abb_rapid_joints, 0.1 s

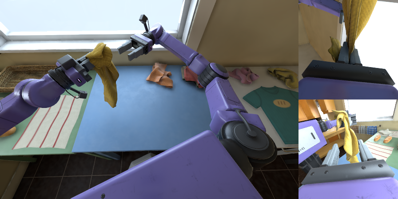R joints 74 38 117 66 126 110 -115, 539 -108 1141, -40 92 0, 92 40 0, 56. L joints 91 58 94 124 100 0 174, 497 -7 1189, 41 -91 7, 91 41 0, 8. Torso joints 731. Base. Head -24 57. Camera 114 -29 1433, 49 -22 -84, -41 -91 0
T_ROB_R: MoveAbsJ [74.3,38.3,116.7,66.5,126.2,109.7,-115.5], vmax, fine, tool0;
T_ROB_R: g_MoveTo 55.8;
T_ROB_L: MoveAbsJ [91.4,57.9,93.6,123.7,100.0,-0.4,173.6], vmax, fine, tool0;
T_ROB_L: g_MoveTo 7.7;
Set_torso [730.8];
Set_base [0.0,0.0,0.0];
Set_head [-24.0,57.4];

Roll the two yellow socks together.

T_ROB_R: MoveAbsJ [74.2,38.3,116.7,66.5,126.1,109.7,-115.4], vmax, fine, tool0;
T_ROB_L: MoveAbsJ [93.9,57.9,91.1,123.8,101.7,-1.6,173.6], vmax, fine, tool0;
T_ROB_L: g_MoveTo 5.1;
